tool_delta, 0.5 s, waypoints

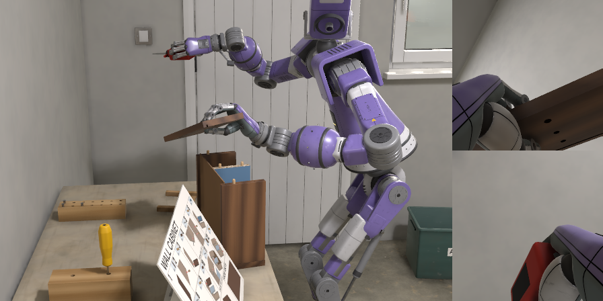R -179 339 2308, -73 34 59, -66 -16 -73, 33, tips -3 21 121, 21 65 124, 4 74 126, -16 67 122. L -54 427 1632, -89 15 -43, 23 96 -14, 10, tips 14 -31 125, 29 -54 124, 4 -58 125, -13 -60 122. Base. Camera 791, 0 29 96, 100 1 0

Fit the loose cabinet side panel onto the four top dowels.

R499500499500500500485t515548481i499475489m500482494r502496500 L458578463519516481490t507459480i490516492m500507497r501509496 B500500500
